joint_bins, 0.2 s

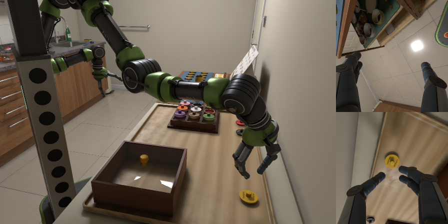R joints 77 42 57 32 -76 125, 284 -856 104, 0 1 -100, -92 39 1, 29, tips 0 -24 146, 12 23 147, -12 23 147. L joints 0 -35 139 0 -109 0, 307 217 57, 57 0 -82, -82 0 -57, 126, tips 0 75 145, 12 -74 147, -12 -74 147. Torso joints 642. Base. Camera -215 -1165 510, 52 76 -40, 82 -57 1

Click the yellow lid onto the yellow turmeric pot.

128 129 122 129 133 125 59 128 128 128 128 128 128 128 128 128 128 128 128 128 128 128 255 128 128 128 128 128 128 128 128 128 128 128 128 128
